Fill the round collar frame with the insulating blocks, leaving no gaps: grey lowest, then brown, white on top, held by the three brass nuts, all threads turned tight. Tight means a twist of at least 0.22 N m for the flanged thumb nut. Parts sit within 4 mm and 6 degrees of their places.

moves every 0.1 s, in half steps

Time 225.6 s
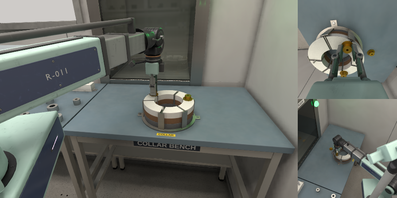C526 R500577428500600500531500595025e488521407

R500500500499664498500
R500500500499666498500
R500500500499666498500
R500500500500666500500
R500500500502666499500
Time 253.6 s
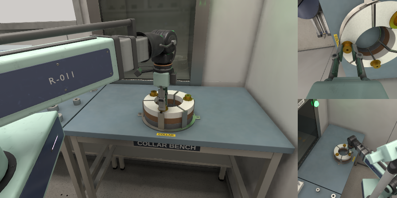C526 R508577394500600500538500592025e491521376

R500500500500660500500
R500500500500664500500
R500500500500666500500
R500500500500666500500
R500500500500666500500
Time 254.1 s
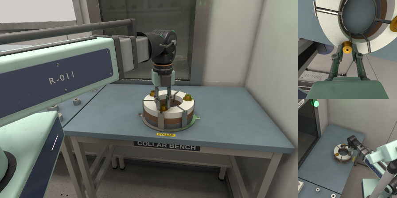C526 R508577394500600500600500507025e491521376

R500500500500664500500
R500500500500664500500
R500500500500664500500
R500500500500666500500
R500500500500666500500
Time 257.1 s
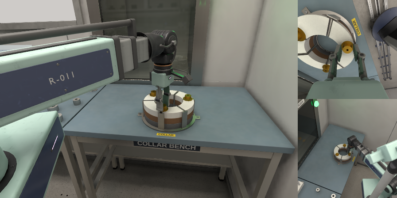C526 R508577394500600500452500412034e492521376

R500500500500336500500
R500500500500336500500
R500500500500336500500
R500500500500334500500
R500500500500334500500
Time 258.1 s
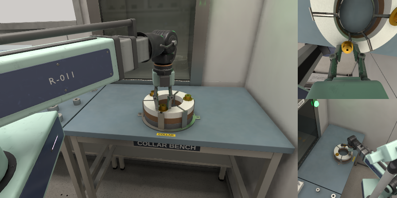C526 R508577394500600500599500517034e492521376

R500500500500334500500
R500500500500334500500
R500500500500334500500
R500500500500334500500
R500500500500352500479
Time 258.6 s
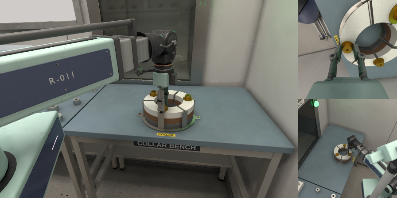C526 R508577394500600500527500596034e492521376

R500500500500436500500
R500500500500532500500
R500500500502610499500
R500500500500648500500
R500500500500662500500
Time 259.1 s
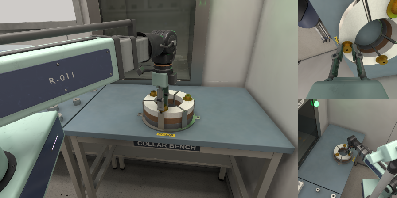C526 R508577394500600500557500582025e492521376

R500500500500664500500
R500500500500666500500
R500500500500666500500
R500500500500666500500
R500500500500666500500
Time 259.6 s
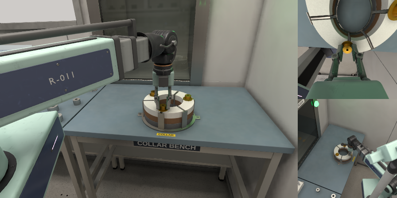C526 R508577394500600500599500484025e492521376

R500500500500664500500
R500500500500664500500
R500500500500664500500
R500500500500666500500
R500500500500666500500
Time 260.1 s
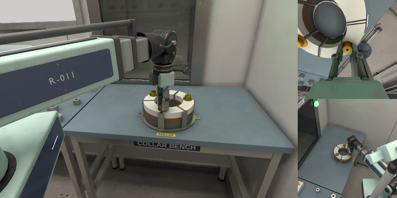C526 R508577394500600500529500404025e492521376

R500500500500666500500
R500500500500666500500
R500500500500666500500
R500500500500666500500
R500500500500664500500
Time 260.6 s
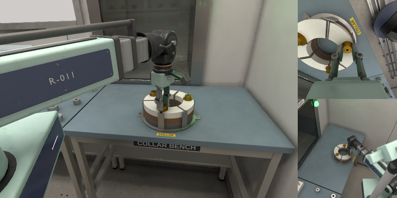C526 R508577394500600500426500433025e491521376

R500500500500664500500
R500500500500666500500
R500500500500666500500
R500500500500658500500
R500500500500616500500
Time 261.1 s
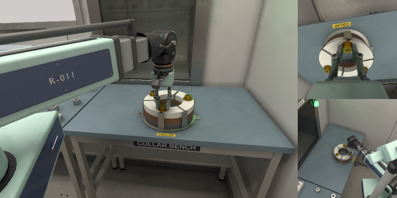C526 R508577394500600500407500536025e491521376

hold
hold
R500500500500508500500
hold
hold
hold
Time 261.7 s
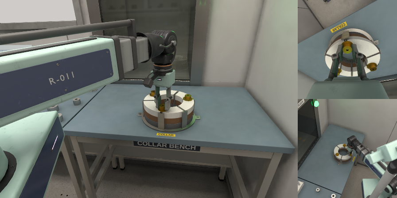C526 R508577394500600500415500553025e491521376

R500500500500450500510
R500500500500400500509
R500500500500358500500
R500500500500342500500
R500500500500338500500
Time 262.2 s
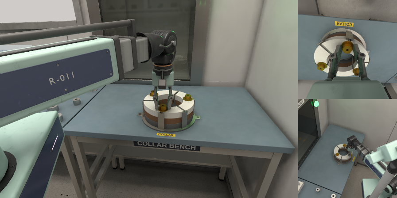C526 R508577394500600500400500494034e491521376

R500500500500336500500
R500500500498334501500
R500500500498334501500
R500500500498334501500
R500500500500334500500
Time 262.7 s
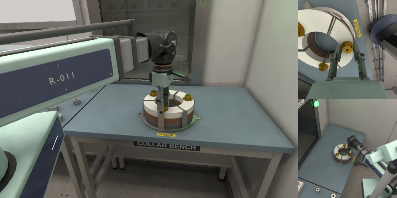C526 R508577394500600500462500408034e491521376

R500500500500336500500
R500500500500336500500
R500500500500336500500
R500500500500334500500
R500500500500334500500
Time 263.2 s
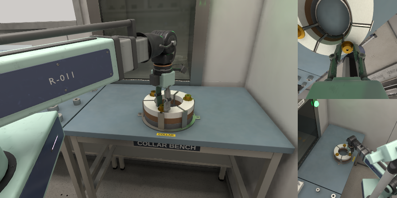C526 R508577394500600500567500425034e491521376

R500500500500334500500
R500500500498334501500
R500500500498336501500
R500500500500336500500
R500500500500336500500
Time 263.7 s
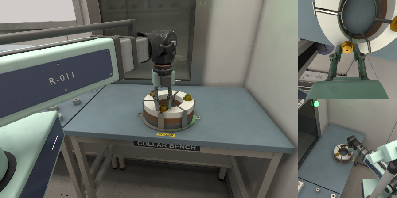C526 R508577394500600500596500528034e492521376

R500500500500334500500
R500500500500334500500
R500500500500334500500
R500500500500352500479
R500500500500434500500
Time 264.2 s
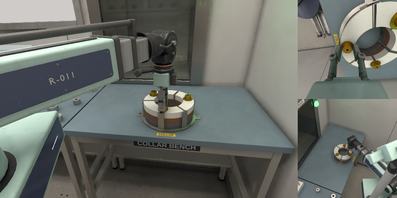C526 R508577394500600500518500598033e491521376

R500500500500532500500
R500500500500610500500
R500500500500648500500
R500500500500660500500
R500500500500664500500
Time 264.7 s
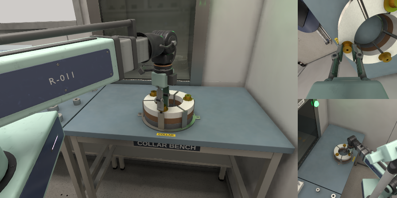C526 R508577394500600500565500576025e491521376

R500500500500664500500
R500500500500664500500
R500500500500664500500
R500500500500664500500
R500500500500664500500
